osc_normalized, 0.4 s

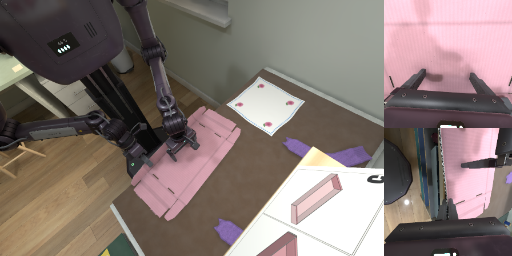R 307 -78 36, 50 6 -87, 86 9 50, 2. L 366 73 27, 0 0 -100, 1 -100 0, 110. Base. Camera 701 -61 736, -46 28 -84, 68 72 -14

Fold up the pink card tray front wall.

[0.039, 0.003, 0.014, -0.059, 0.430, 0.002, 1.00, 0.002, -0.002, -0.001, 0.000, 0.000, 0.000, -1.00, 0.000, 0.000, 0.000]
